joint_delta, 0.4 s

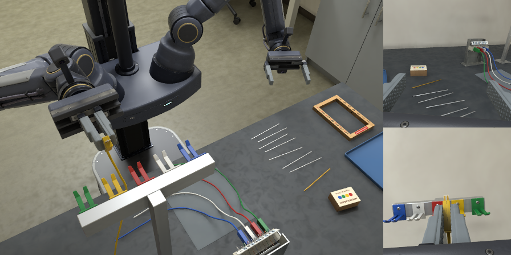R joints 56 54 105 102 27 -48 73, 624 -262 523, 98 0 20, 0 -100 0, 9. L joints 67 29 1 117 81 79 17, 395 400 176, 88 -48 -7, -48 -88 1, 110. Torso joints 473. Base. Camera 986 -323 936, -57 34 -75, 51 86 0

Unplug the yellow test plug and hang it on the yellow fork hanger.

R463547481418416569501491 L500500500500500500500500 B500500500
